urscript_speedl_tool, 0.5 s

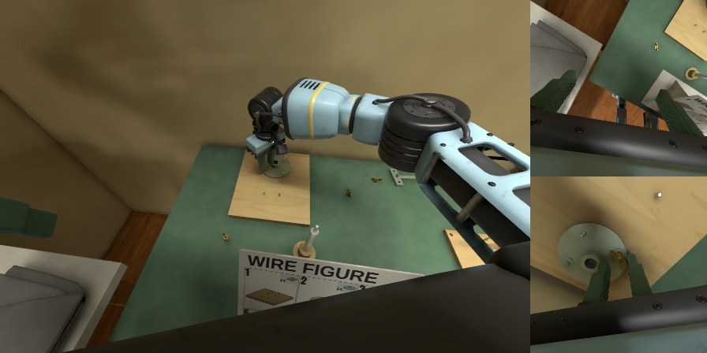R 3 481 432, 0 100 0, -77 0 -64, 25. L -249 153 60, -5 97 24, 98 1 17, 110. Base. Head -10 52. Camera 533, 0 79 62, 100 0 0

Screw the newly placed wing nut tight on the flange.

speedl(in_tool([0.001, -0.001, -0.001, -0.01, 0.01, -2.16]), a=5) # right
rq_move(198) # right
speedl(in_tool([0.000, 0.000, 0.000, 0.00, 0.00, 0.00]), a=5) # left
rq_move(0) # left
set_base([0.000, 0.000, 0.000])
set_head([0.00, 0.00])
